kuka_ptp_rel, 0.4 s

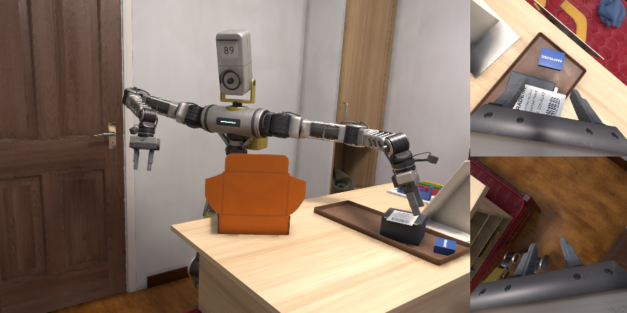R joints 122 61 -122 127 -92 65 -138, 408 -212 137, 29 12 -95, 38 -92 0, 45. L joints 104 103 -98 69 -115 81 -123, 234 777 125, 0 41 -91, 100 0 0, 89. Torso joints 419. Base. Camera 1534 862 507, -85 -49 -20, -51 86 4

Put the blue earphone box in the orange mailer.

R: PTP_REL {A1 0.03, A2 0.06, A3 0.00, A4 0.05, A5 -0.01, A6 0.01, A7 -0.01}
L: PTP_REL {A1 -5.14, A2 -12.32, A3 -5.84, A4 -29.88, A5 13.53, A6 -12.05, A7 -15.41}
